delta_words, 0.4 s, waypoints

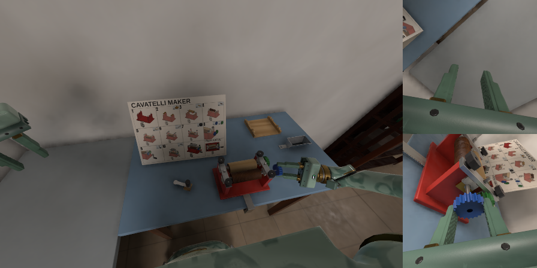R 322 509 260, -95 21 23, -9 -89 44, 39. L -405 274 168, 1 100 1, -66 1 -75, 36. Base. Camera 591, 0 74 67, 100 0 0

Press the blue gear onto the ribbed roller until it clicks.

R left 11 near 2 ccw 1 close 10 L down 1 tipaway 0 B500500500
